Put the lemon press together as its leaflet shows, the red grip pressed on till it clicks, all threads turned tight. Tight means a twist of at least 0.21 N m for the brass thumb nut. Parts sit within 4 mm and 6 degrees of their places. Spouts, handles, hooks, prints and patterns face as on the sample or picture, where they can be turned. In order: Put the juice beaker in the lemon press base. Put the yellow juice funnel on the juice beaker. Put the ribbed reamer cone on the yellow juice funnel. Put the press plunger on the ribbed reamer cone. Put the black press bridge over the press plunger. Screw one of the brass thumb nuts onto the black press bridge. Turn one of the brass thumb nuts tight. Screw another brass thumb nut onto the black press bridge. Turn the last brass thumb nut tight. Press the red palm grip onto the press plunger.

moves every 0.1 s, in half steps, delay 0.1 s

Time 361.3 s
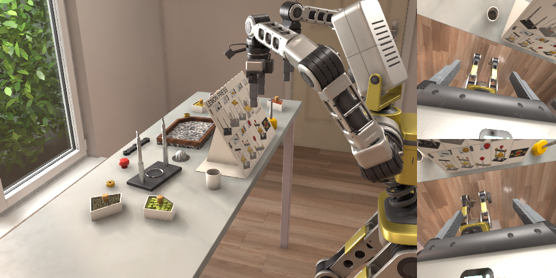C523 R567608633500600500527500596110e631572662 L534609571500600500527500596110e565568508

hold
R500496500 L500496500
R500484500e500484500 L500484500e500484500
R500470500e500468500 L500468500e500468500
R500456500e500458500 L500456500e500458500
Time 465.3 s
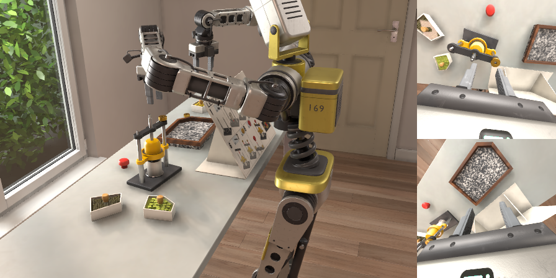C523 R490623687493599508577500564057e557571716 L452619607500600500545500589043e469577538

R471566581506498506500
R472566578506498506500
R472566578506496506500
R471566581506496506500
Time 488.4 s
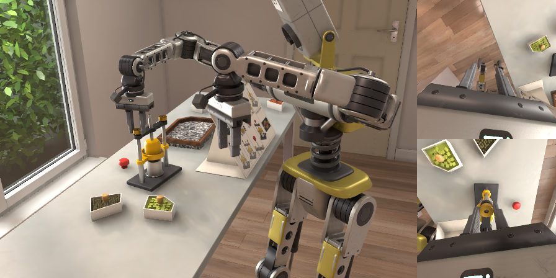C523 R439638584500600500404500528031e478581645 L510611487500600500450500587043e577572465

hold
hold
hold
R500500500500492500500
R500500500500454500500
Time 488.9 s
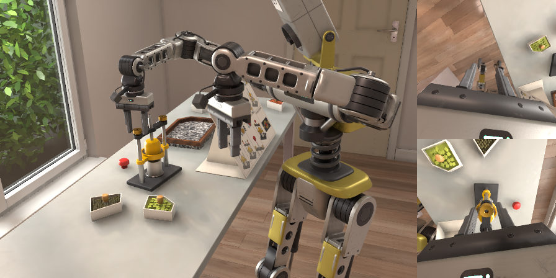C523 R439638584500600500404500528043e478581645 L510611487500600500450500587043e577572465

R500500500500412500500e501500502
R500500500500392500500
R500500500500388500500
R500500500500388500500
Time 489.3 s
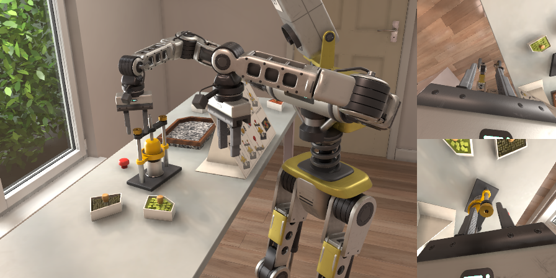C523 R439638584500600500406500466043e477582645 L510611487500600500450500587043e577572465

R498500501500388500500
R500500500500388500500e500500500
R500500500500388500500
R502500499501388502500
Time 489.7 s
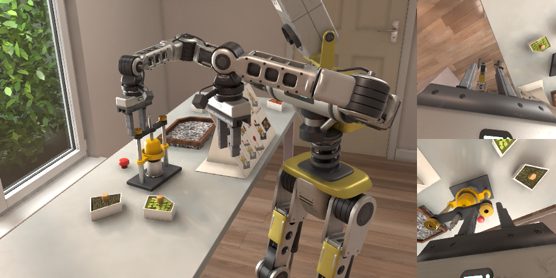C523 R439638584500600500461500408043e477583645 L510611487500600500450500587043e577572465

R500500500501388502500
R500500500500388500500
R498500501500388500500e500502500
R500500500500388500500
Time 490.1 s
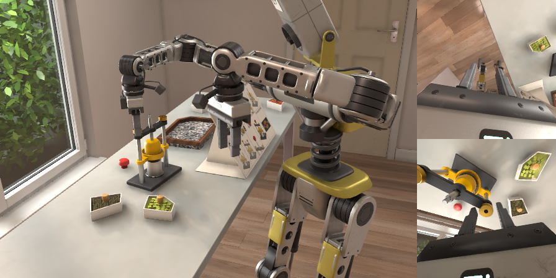C523 R439638584500600500541500409043e477584646 L510611487500600500450500587043e577572465

R500500500500388500500
R500500500500388500500
R500500500500388500500e500500500
R500500500500388500500
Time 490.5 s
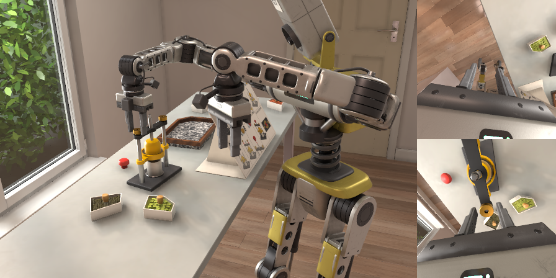C523 R439638584500600500595500468043e477585646 L510611487500600500450500587043e577572465

R500500500500388500500
R500500500500388500500
R500500500501388502500
R500500500501388502500e500500500
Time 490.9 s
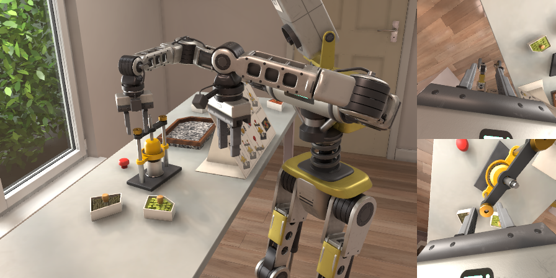C523 R439638584500600500583500556043e477587646 L510611487500600500450500587043e577572465

R500500500500388500500
R500500500500388500500
R501502502502388499500
R500500500500388500500e499500498
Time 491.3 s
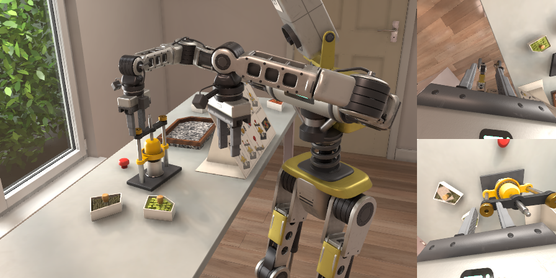C523 R439638584500600500515500599043e476587646 L510611487500600500450500587043e577572465

R500500500500388500500
R500498500500388500500
R500500500501396502500
R500500500501434502500
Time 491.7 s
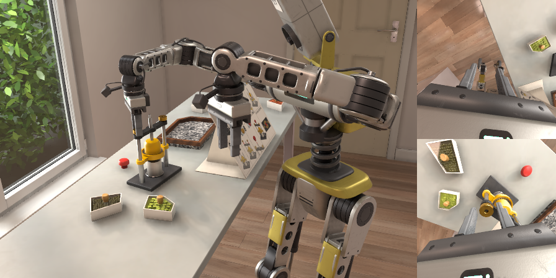C523 R439638584500600500447500585043e476588646 L510611487500600500450500587043e577572465

R500500500500474500500
hold
hold
R500502500500502500460
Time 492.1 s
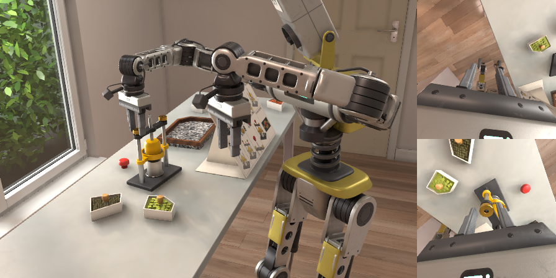C523 R439638584500600500431500572043e476588646 L510611487500600500450500587043e577572465

R500500500500500500460
R500500500502500499461
hold
R500500500500508500500
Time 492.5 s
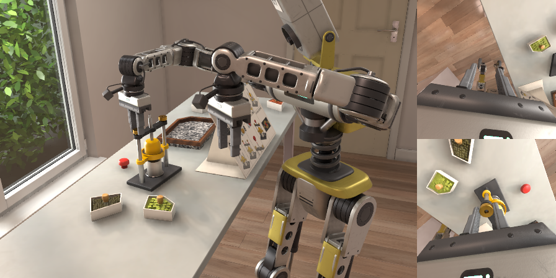C523 R439638584500600500431500572029e476588646 L510611487500600500450500587043e577572465

R500500500500546500500e503490501
R500500500500586500500
R500500500500608500500
R500500500500612500500
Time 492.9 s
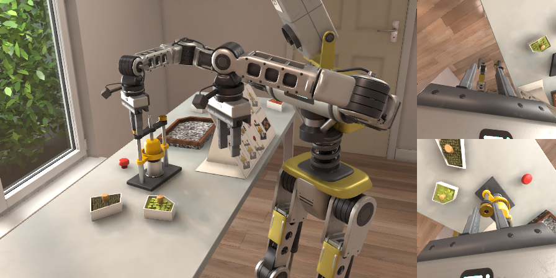C523 R439638584500600500466500594029e476587646 L510611487500600500450500587043e577572465

R500500500500612500500
R500500500500612500500e502496503
R500500500500612500500
R500500500500612500500
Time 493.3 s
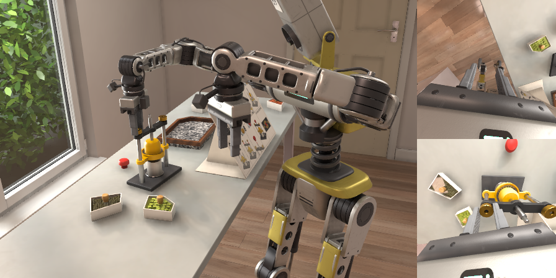C523 R439638584500600500546500589029e476587646 L510610487500600500450500587043e577572465

R500500500500612500500e503492501
R500500500498612501500
R500500500498612501500
R500500500500612500500
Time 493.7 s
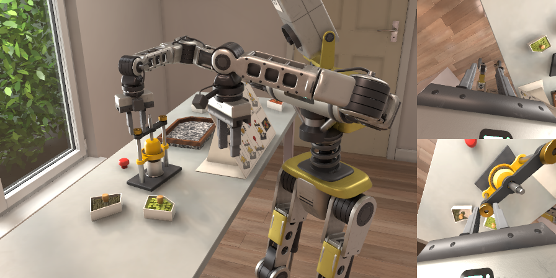C523 R439638584500600500596500527029e477586646 L510611487500600500450500587043e577572465

R500500500500614500500e502492499
R500500500500614500500
R500500500500612500500
R500500500500612500500
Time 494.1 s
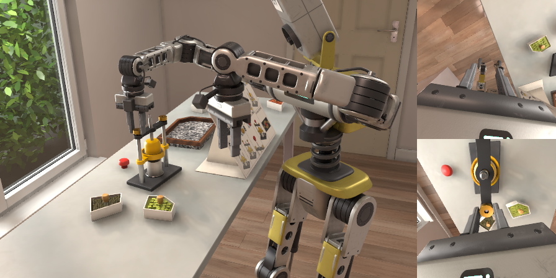C523 R439638584500600500585500447029e477585646 L510611487500600500450500587043e577572465

R500500500500612500500
R500500500500612500500e502490499
R500500500498612501500
R500500500498612501500
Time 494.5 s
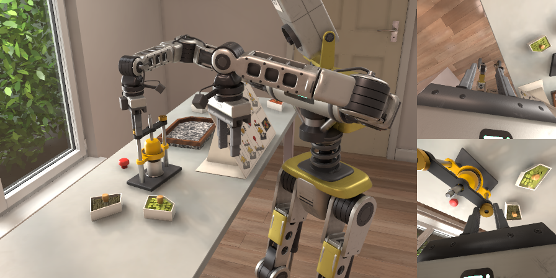C523 R439638584500600500519500402029e477583646 L510611487500600500450500587043e577572465

R500500500500612500500
R500500500499612498500e502492499
R500500500499612498500
R500500500500614500500
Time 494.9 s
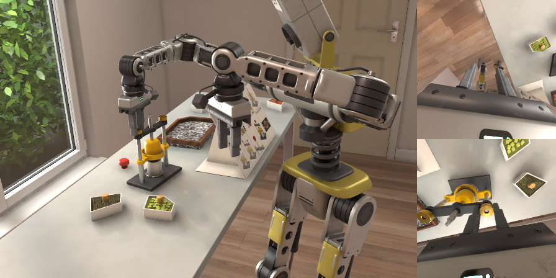C523 R439638584500600500441500419029e477582645 L510611487500600500450500587043e577572465

R500500500500614500500
R500500500500612500500e503488498
R500500500500612500500
R500500500500604500500
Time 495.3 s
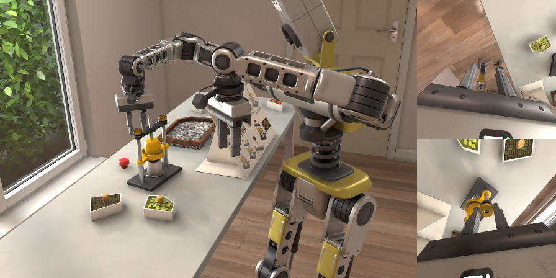C523 R439638584500600500401500488029e478581645 L510611487500600500450500587043e577572465

R500500500500566500500
R500500500500526500500
hold
hold
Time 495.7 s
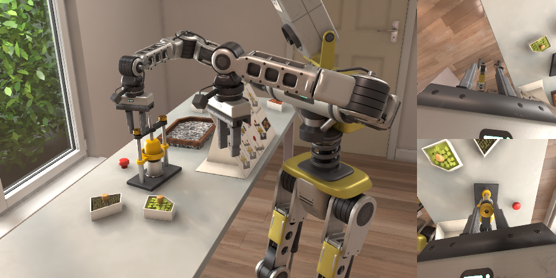C523 R439638584500600500404500528029e478581645 L510611487500600500450500587043e577572465

R500500500500498500514
hold
hold
hold
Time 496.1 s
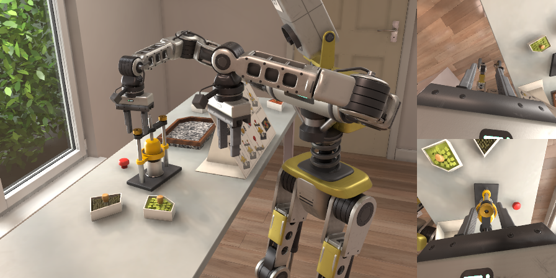C523 R439638584500600500404500528043e478581645 L510611487500600500450500587043e577572465

R500500500500494500500
R500500500500460500500
R500500500500422500500
R500500500500402500500
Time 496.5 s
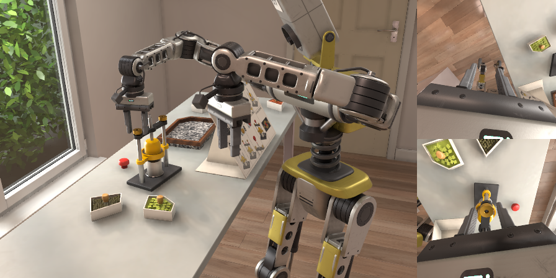C523 R439638584500600500400500508043e478581645 L510611487500600500450500587043e577572465

R500500500500398500500e501500502
R500500500500398500500
R500498500500398500500
R499502503500398500500
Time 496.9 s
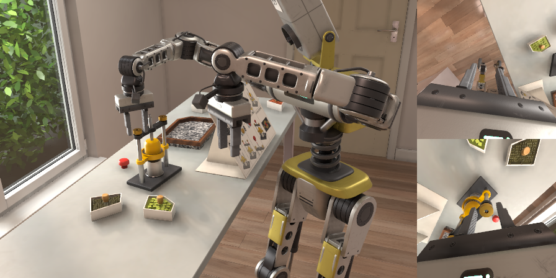C523 R439638584500600500421500439043e477582645 L510611487500600500450500587043e577572465

R498500501500398500500
R500500500500398500500
R502500499500398500500e500500500
R500500500500398500500
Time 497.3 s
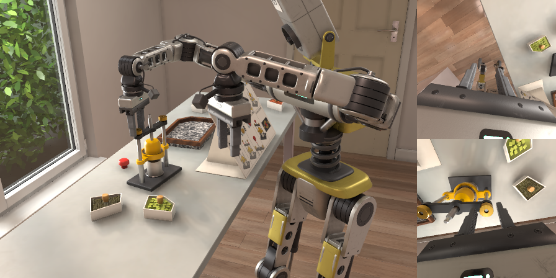C523 R439638584500600500493500400043e477584646 L510611487500600500450500587043e577572465

R500500500500398500500
R500500500500398500500
R500500500500406500500
R500500500498440501500
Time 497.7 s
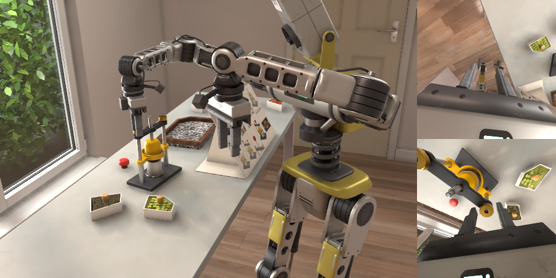C523 R439638584500600500555500417043e477585646 L510611487500600500450500587043e577572465

hold
R500500500500496500500
hold
hold
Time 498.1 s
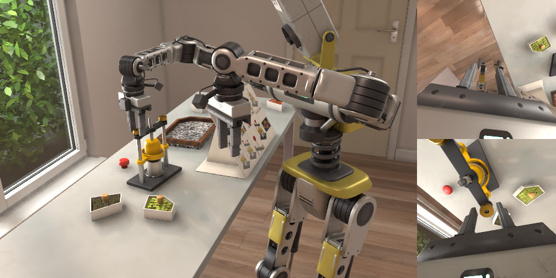C523 R439638584500600500569500428043e477585646 L510611487500600500450500587043e577572465

R500500500500500500460
R500500500500500500460
R500500500500500500464
hold
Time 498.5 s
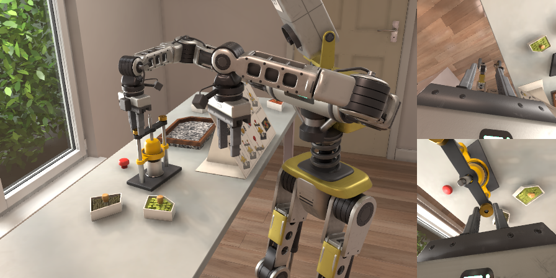C523 R439638584500600500569500428029e477585646 L510611487500600500450500587043e577572465

R500500500500508500500
R500500500500546500500e502490499
R500500500500586500500
R500500500500606500500
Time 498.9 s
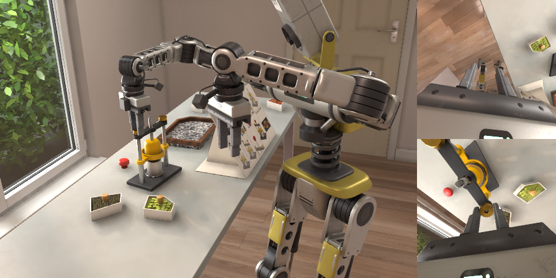C523 R439638584500600500543500410029e477584646 L510611487500600500450500587043e577572465

R500500500500610500500
R500500500500610500500
R500500500500610500500e503492501
R500500500500612500500
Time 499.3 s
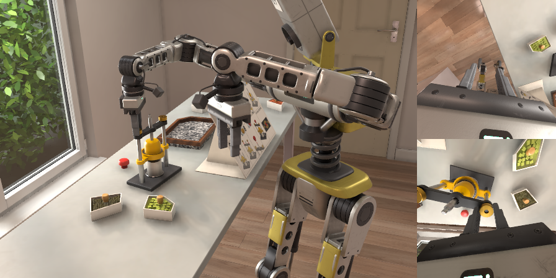C523 R439638584500600500475500403029e477583646 L510611487500600500450500587043e577572465

R500500500500608500500
R500500500500594500500
R500500500500578500500e502492499
R500500500500570500500
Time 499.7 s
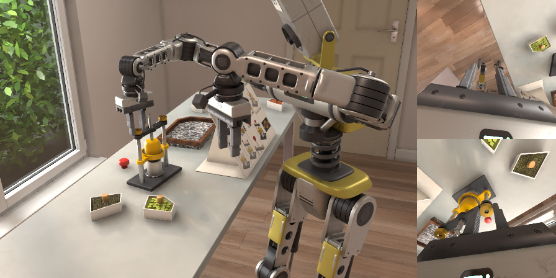C523 R439638584500600500417500444029e477582645 L510611487500600500450500587043e577572465

R500500500500566500500
R500500500500542500500
R500500500500518500500
hold
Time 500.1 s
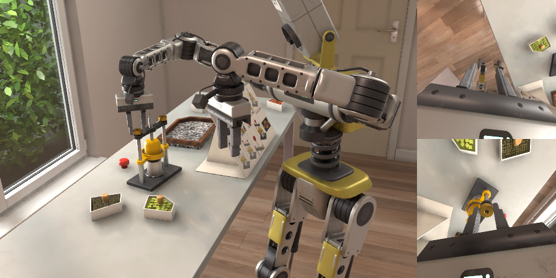C523 R439638584500600500403500477029e477582645 L510611487500600500450500587043e577572465

hold
R498500501500502500514
hold
hold
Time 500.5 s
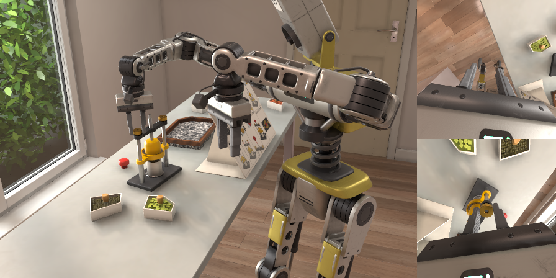C523 R439638584500600500402500478043e477582645 L510611487500600500450500587043e577572465

hold
hold
hold
R498468501500500500523
R489440502
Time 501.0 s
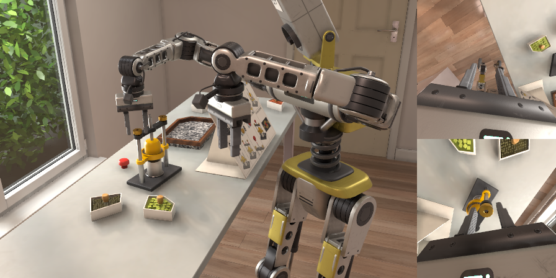C523 R439636584500600500402500479060e478581645 L510611487500600500450500587043e577572465

R456442505
R420468513500498500500
R404502529
R408530545500498500500e488512470
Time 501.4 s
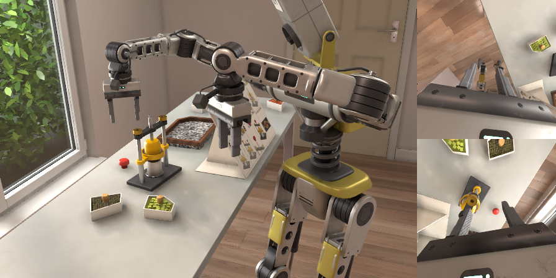C523 R425628587500600500402500478066e476579639 L510611487500600500450500587043e577572465

R425552565e492520491
R446562575501498502500
R471572583501498502500
R489576583
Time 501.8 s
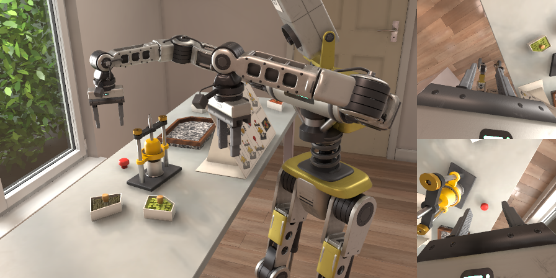C523 R413641602500600500403500477066e475585640 L510611487500600500450500587043e577572465

R505582578500498500500
R514586570500498500500
R515596557500498500500
R515598542
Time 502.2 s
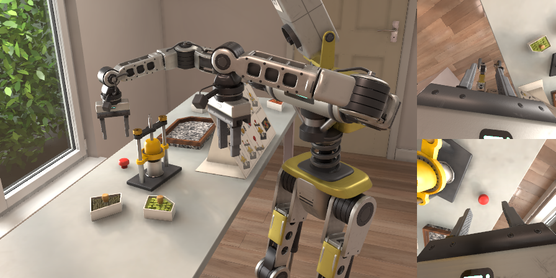C523 R415660617500600500403500476066e478593651 L510611487500600500450500587043e577572465

R509584525501498502500
R505564511
R502534503
hold
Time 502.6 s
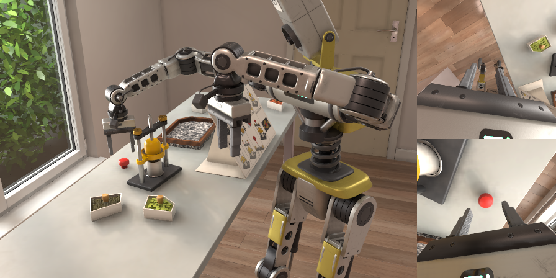C523 R417674621500600500403500475066e478597652 L510611487500600500450500587043e577572465

R500500500
hold
R499504498
R501530497
R502554496
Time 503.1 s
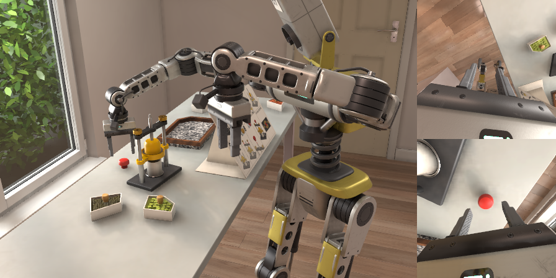C523 R417676620500600500403500475066e478598651 L510611487500600500450500587043e577572465

R501560497
R499548498
R502526499
R500508500
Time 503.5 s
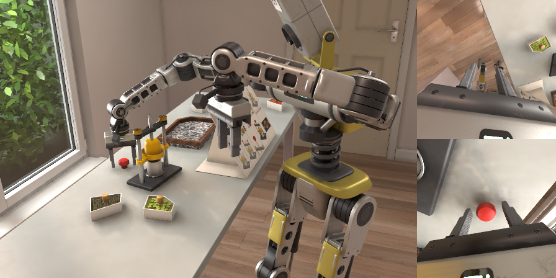C523 R417686620500600500403500475066e476601649 L510611487500600500450500587043e577572465

hold
R500500500499500498460
R500500500499500498460
R500500500500500500460
